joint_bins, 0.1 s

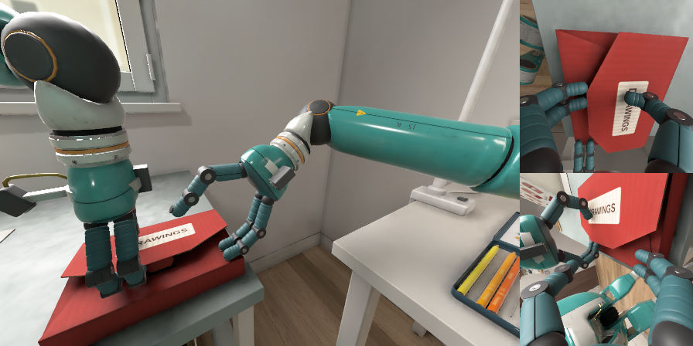R joints 70 34 -46 91 -75 73 -62, 406 71 812, -42 71 -56, 23 -52 -82, 81, tips 0 -49 146, 12 48 147, -12 48 147. L joints 100 68 -90 129 -104 72 115, 388 175 771, 4 2 -100, 87 49 4, 46, tips 0 32 130, 12 -31 131, -12 -32 131. Torso joints 403. Base. Head 0 20. Camera 191 0 971, 94 0 -34, 0 -100 0

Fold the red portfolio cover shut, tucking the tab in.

128 128 128 128 128 128 128 191 128 128 128 128 128 128 128 128 128 128 129 128 127 129 128 127 96 128 128 128 128 128 128 128 128 128 128 128 128 128 128 128
